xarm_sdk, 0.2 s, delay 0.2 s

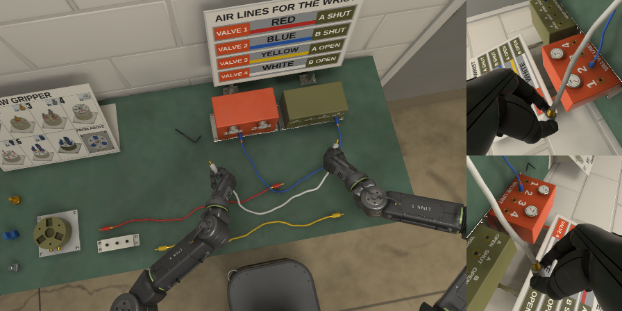R 570 -206 236, 81 -34 -48, 38 93 -1, 3, tips 13 29 104, 13 51 105, 6 38 52, -8 36 46, -18 35 43. L 573 155 240, 80 34 -49, -38 92 2, 3, tips 12 -29 104, 14 -51 106, 6 -38 53, -8 -37 47, -18 -35 43. Base. Camera 369 141 1263, 23 -4 -97, -19 -98 0
right.set_servo_cartesian([569.5, -206.0, 236.4, -178.2, 61.1, 159.4])
right.set_gripper_position(28)
right.move_thumb(12.9, 29.2, 104.0)
right.move_index(12.9, 51.2, 105.4)
right.move_middle(5.7, 37.7, 52.4)
right.move_ring(-8.1, 36.4, 46.5)
right.move_little(-18.4, 35.1, 42.8)
left.set_servo_cartesian([573.3, 155.2, 239.8, 177.2, 60.9, -160.0])
left.set_gripper_position(28)
left.move_thumb(12.2, -29.5, 104.3)
left.move_index(14.1, -51.3, 106.2)
left.move_middle(5.7, -38.0, 52.6)
left.move_ring(-8.2, -36.5, 46.9)
left.move_little(-18.4, -34.8, 42.6)
base.move(0.0, 0.0, 0.0)

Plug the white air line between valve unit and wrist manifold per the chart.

right.set_servo_cartesian([558.7, -227.0, 230.6, -180.0, 63.5, 167.9])
right.set_gripper_position(0)
right.move_thumb(13.9, 42.9, 99.0)
right.move_index(14.9, 37.2, 101.4)
right.move_middle(5.6, 37.5, 53.0)
right.move_ring(-8.2, 36.5, 46.2)
right.move_little(-18.1, 35.1, 42.8)
left.set_servo_cartesian([561.8, 60.7, 231.2, 178.6, 63.3, -169.7])
left.set_gripper_position(0)
left.move_thumb(14.1, -43.6, 99.4)
left.move_index(15.8, -36.2, 101.0)
left.move_middle(5.7, -37.5, 53.0)
left.move_ring(-8.2, -36.7, 46.8)
left.move_little(-17.9, -34.0, 43.2)
